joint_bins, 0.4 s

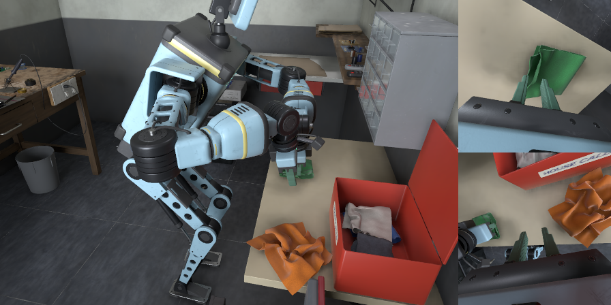R joints 110 83 -74 128 -87 75 43, 429 -333 152, 21 25 -94, 6 -97 -24, 30. L joints 114 -15 -99 72 79 -100 95, 444 -99 38, 8 32 -94, -14 94 31, 26. Torso joints 338. Base. Camera 430 -1146 672, -19 85 -49, 97 22 0

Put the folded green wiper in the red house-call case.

128 128 128 128 128 128 128 69 134 131 137 134 129 141 129 60 128 128 128 128
